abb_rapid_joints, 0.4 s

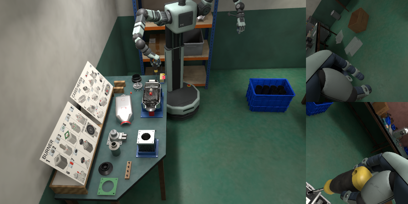R joints 139 46 -13 67 -30 -61 -78, 515 -458 1109, 6 -3 -100, 48 88 0, 22, tips 12 20 104, 20 58 106, 5 52 104, -8 36 47. L joints 170 20 -24 121 -13 -16 -42, 454 329 1151, -1 1 -100, -95 30 1, 5, tips 13 -26 104, 13 -52 106, 5 -36 63, -9 -34 56. Torso joints 821. Base. Camera 1854 -951 2060, -70 23 -68, 38 92 -7
T_ROB_R: MoveAbsJ [139.4,45.8,-12.9,66.6,-29.8,-60.6,-78.4], vmax, fine, tool0;
T_ROB_R: g_MoveTo 22.3;
T_ROB_R: Set_thumb [12.4,19.7,104.1];
T_ROB_R: Set_index [19.8,57.5,105.5];
T_ROB_R: Set_middle [5.1,51.7,103.7];
T_ROB_R: Set_ring [-8.5,36.4,46.8];
T_ROB_L: MoveAbsJ [170.1,19.5,-24.1,120.7,-13.3,-15.8,-42.1], vmax, fine, tool0;
T_ROB_L: g_MoveTo 5.1;
T_ROB_L: Set_thumb [12.9,-26.4,104.3];
T_ROB_L: Set_index [13.1,-51.9,105.7];
T_ROB_L: Set_middle [5.5,-36.4,62.7];
T_ROB_L: Set_ring [-8.5,-34.0,55.5];
Set_torso [820.7];
Set_base [0.0,0.0,0.0];

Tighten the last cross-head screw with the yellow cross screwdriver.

T_ROB_R: MoveAbsJ [155.6,36.6,-21.7,96.1,-6.3,-18.7,-49.7], vmax, fine, tool0;
T_ROB_R: g_MoveTo 7.1;
T_ROB_R: Set_thumb [15.1,40.9,98.0];
T_ROB_R: Set_index [17.3,40.2,99.8];
T_ROB_R: Set_middle [5.2,48.0,102.3];
T_ROB_R: Set_ring [-8.4,36.4,46.8];
T_ROB_L: MoveAbsJ [169.7,19.5,-23.8,120.4,-13.3,-15.7,-42.0], vmax, fine, tool0;
T_ROB_L: g_MoveTo 5.3;
T_ROB_L: Set_thumb [12.8,-25.6,104.9];
T_ROB_L: Set_index [12.8,-52.1,105.4];
T_ROB_L: Set_middle [5.4,-36.7,62.9];
T_ROB_L: Set_ring [-8.5,-34.0,55.6];
Set_base [0.1,0.1,0.0];
